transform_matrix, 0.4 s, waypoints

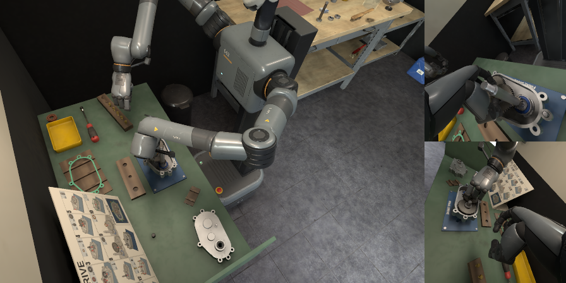R 535 -135 1014, 1 0 -100, 58 81 0, 7, tips 17 30 108, 25 63 109, 6 44 75, -13 40 66. L 521 68 935, 6 -2 -100, 51 86 1, 6, tips 17 -29 107, 25 -60 109, 6 -44 67, -13 -42 60. Base. Camera 683 600 1807, -37 -44 -82, -85 52 10
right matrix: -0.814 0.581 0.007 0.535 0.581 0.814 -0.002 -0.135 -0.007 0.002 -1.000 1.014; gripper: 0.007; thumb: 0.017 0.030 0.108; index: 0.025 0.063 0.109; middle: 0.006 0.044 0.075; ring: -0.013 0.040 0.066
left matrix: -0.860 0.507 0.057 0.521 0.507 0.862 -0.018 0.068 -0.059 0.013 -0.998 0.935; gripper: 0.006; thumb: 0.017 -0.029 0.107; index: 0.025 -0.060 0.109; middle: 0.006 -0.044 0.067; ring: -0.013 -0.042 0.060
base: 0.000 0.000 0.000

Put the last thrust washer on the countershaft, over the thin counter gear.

right matrix: -0.816 0.577 0.004 0.535 0.577 0.816 -0.004 -0.135 -0.005 -0.001 -1.000 1.014; index: 0.026 0.063 0.109; ring: -0.013 0.040 0.065
left matrix: -0.860 0.507 0.057 0.521 0.507 0.862 -0.018 0.068 -0.059 0.014 -0.998 0.933; gripper: 0.009; thumb: 0.017 -0.027 0.108; index: 0.025 -0.063 0.109; ring: -0.013 -0.041 0.060
